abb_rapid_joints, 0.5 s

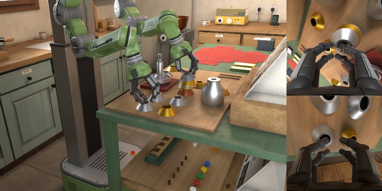R joints 16 -19 45 85 149 115 118, 493 -282 61, 30 5 -95, 94 16 31, 26, tips 18 -21 146, 18 21 147, -18 21 146, -18 -21 147. L joints -34 12 41 54 114 122 -153, 567 -15 104, 31 27 -91, -70 -59 -41, 6, tips 19 12 146, 18 -11 145, -18 -8 146, -18 9 145. Torso joints 737. Base. Camera 974 -1160 481, -46 80 -38, 87 49 -3
T_ROB_R: MoveAbsJ [16.1,-19.2,44.9,84.9,149.3,115.3,117.6], vmax, fine, tool0;
T_ROB_R: g_MoveTo 26.5;
T_ROB_R: Set_thumb [18.4,-21.1,146.4];
T_ROB_R: Set_index [18.4,21.4,146.5];
T_ROB_R: Set_middle [-18.4,20.8,146.4];
T_ROB_R: Set_ring [-18.4,-20.7,146.9];
T_ROB_L: MoveAbsJ [-34.4,11.8,40.8,53.5,114.3,122.1,-152.8], vmax, fine, tool0;
T_ROB_L: g_MoveTo 6.3;
T_ROB_L: Set_thumb [18.6,11.5,146.0];
T_ROB_L: Set_index [18.4,-10.7,145.3];
T_ROB_L: Set_middle [-18.4,-7.9,145.6];
T_ROB_L: Set_ring [-18.4,9.3,145.5];
Set_torso [737.2];
Set_base [0.0,0.0,0.0];

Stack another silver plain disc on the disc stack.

T_ROB_R: g_MoveTo 26.6;
T_ROB_R: Set_middle [-18.4,20.2,146.4];
T_ROB_R: Set_ring [-18.4,-20.8,146.8];
T_ROB_L: MoveAbsJ [-34.1,11.8,42.6,53.2,113.1,124.0,-155.1], vmax, fine, tool0;
T_ROB_L: g_MoveTo 33.6;
T_ROB_L: Set_thumb [18.5,28.1,146.5];
T_ROB_L: Set_index [18.4,-21.1,146.4];
T_ROB_L: Set_middle [-18.4,-20.4,146.7];
T_ROB_L: Set_ring [-18.4,20.2,146.6];
